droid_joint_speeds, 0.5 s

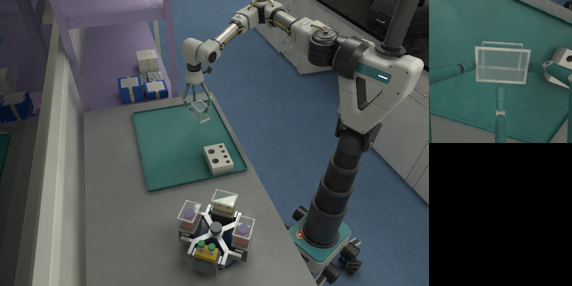R joints 79 108 -94 118 85 -77 -47, 284 -629 167, -2 -2 -100, 55 83 -2, 61, tips 0 -47 199, 39 29 199, -14 8 195. Torso joints 444. Base. Camera 1047 353 1054, -50 -56 -66, -75 66 1

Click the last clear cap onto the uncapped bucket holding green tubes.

[-0.01, -0.39, 0.19, 0.17, 0.01, -0.21, 0.36, 0.73, -0.002, 0.001, 0.000, 0.003, -0.003, 0.001, 0.000, 0.000, 0.000, 0.000, 0.000, 0.000, 0.000]
